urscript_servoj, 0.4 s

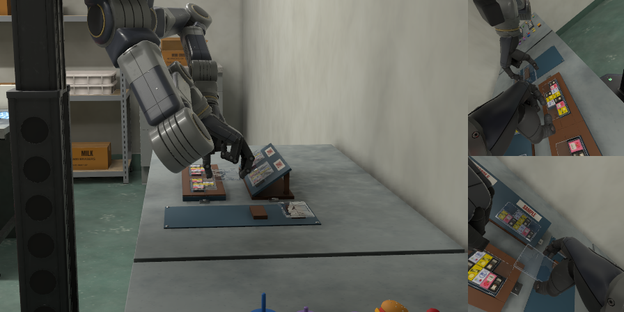R joints 53 44 -126 134 -3 -100 83, 300 -88 74, 0 0 -100, 100 0 0, 58, tips 15 10 125, 23 83 126, 7 83 125, -10 42 58, -22 41 53. L joints 55 86 -129 129 63 -27 -3, 258 78 70, 0 0 -100, -10 99 0, 10, tips 18 -29 107, 17 -65 108, 7 -43 74, -10 -40 66, -22 -39 59. Torso joints 570. Base. Camera 191 -1601 407, 8 98 -19, 100 -8 0
servoj([0.9254, 0.7626, -2.1938, 2.3409, -0.0506, -1.7476, 1.4401]) # right
rq_move(101) # right
set_thumb([0.015, 0.010, 0.125]) # right
set_index([0.023, 0.083, 0.126]) # right
set_middle([0.007, 0.083, 0.125]) # right
set_ring([-0.010, 0.042, 0.058]) # right
set_little([-0.022, 0.041, 0.053]) # right
servoj([0.9571, 1.5056, -2.2475, 2.2450, 1.0950, -0.4654, -0.0607]) # left
rq_move(227) # left
set_thumb([0.018, -0.029, 0.107]) # left
set_index([0.017, -0.065, 0.108]) # left
set_middle([0.007, -0.043, 0.074]) # left
set_ring([-0.010, -0.040, 0.066]) # left
set_little([-0.022, -0.039, 0.059]) # left
set_torso([0.570])
set_base([0.000, 0.000, 0.0000])

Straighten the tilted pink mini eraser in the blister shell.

servoj([0.5957, 0.5283, -2.0107, 2.2417, -0.1872, -1.9359, 1.4127]) # right
rq_move(141) # right
set_thumb([0.016, 0.018, 0.124]) # right
set_index([0.023, 0.080, 0.126]) # right
set_middle([0.007, 0.079, 0.125]) # right
set_little([-0.021, 0.041, 0.053]) # right
servoj([1.2718, 1.7798, -2.1568, 2.2499, 1.5883, -0.3567, -0.3246]) # left
set_middle([0.007, -0.043, 0.075]) # left
set_little([-0.021, -0.038, 0.059]) # left
set_torso([0.571])
set_base([0.000, 0.000, -0.0001])
